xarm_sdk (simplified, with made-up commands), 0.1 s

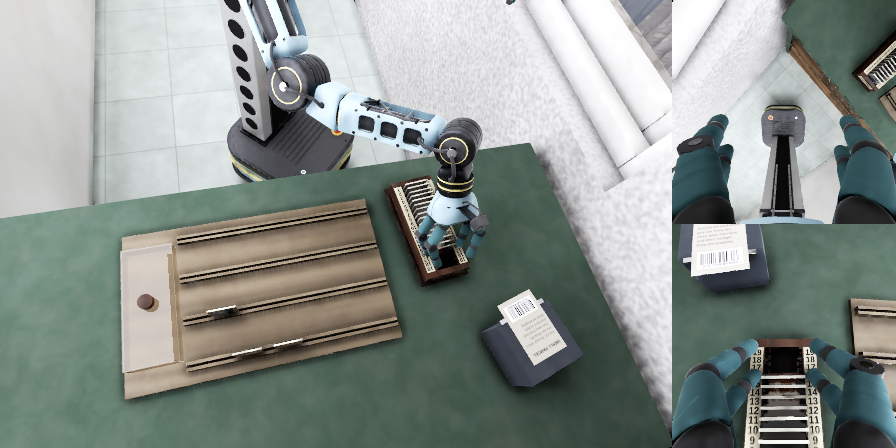R 663 -411 73, 44 -37 -82, -64 -76 0, 52, tips 19 -34 131, 19 34 131, -19 34 131, -19 -34 131. L 494 -4 335, 0 0 -100, 0 -100 0, 112, tips 19 66 131, 19 -66 131, -19 -66 131, -19 66 131. Base. Camera 556 -771 759, -14 38 -92, 84 54 10
right.set_servo_cartesian([663.2, -410.8, 73.4, 180.0, -35.1, -40.2])
right.set_gripper_position(399)
right.move_thumb(18.6, -34.4, 131.2)
right.move_index(18.6, 34.2, 131.3)
right.move_middle(-18.6, 33.6, 131.1)
right.move_ring(-18.6, -34.0, 130.7)
left.set_servo_cartesian([493.8, -4.2, 335.5, -179.9, 0.1, 0.0])
left.set_gripper_position(850)
left.move_thumb(18.6, 66.1, 131.0)
left.move_index(18.6, -66.1, 131.0)
left.move_middle(-18.6, -66.1, 131.0)
left.move_ring(-18.6, 66.1, 131.0)
base.move(0.0, 0.0, 0.0)

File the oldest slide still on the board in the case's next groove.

right.set_servo_cartesian([662.4, -412.7, 90.0, 180.0, -35.1, -40.2])
right.set_gripper_position(410)
right.move_thumb(18.6, -35.4, 131.2)
right.move_index(18.6, 35.2, 131.2)
right.move_middle(-18.6, 35.0, 131.0)
right.move_ring(-18.6, -35.0, 130.7)
left.set_servo_cartesian([493.8, -4.3, 335.5, -179.9, 0.1, 0.0])
base.move(0.1, 0.2, 0.0)
